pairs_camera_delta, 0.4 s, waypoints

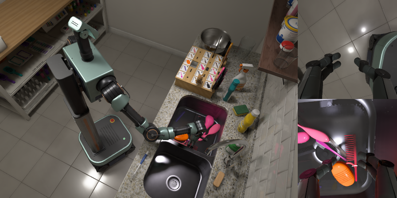R 310 304 1507, -4 55 84, -45 74 -50, 51, tips 0 -35 145, 12 34 146, -12 34 146. L -517 -6 2144, -5 42 91, 54 78 -32, 32, tips 0 25 145, 12 -24 147, -12 -23 146. Base. Camera 2193, 4 -55 -84

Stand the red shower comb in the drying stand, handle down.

R: position x=-2 y=+30 z=+23 rotation rx=+0.0 ry=-0.5 rz=-1.3 grip=+1 thumb thumb_x=+0 thumb_y=+0 thumb_z=+0 index index_x=+0 index_y=+0 index_z=+0 middle middle_x=+0 middle_y=+0 middle_z=+0 | L: position x=+0 y=+0 z=+0 grip=+1 thumb thumb_x=+0 thumb_y=+0 thumb_z=+0 index index_x=+0 index_y=+1 index_z=+0 middle middle_x=+0 middle_y=-1 middle_z=+0
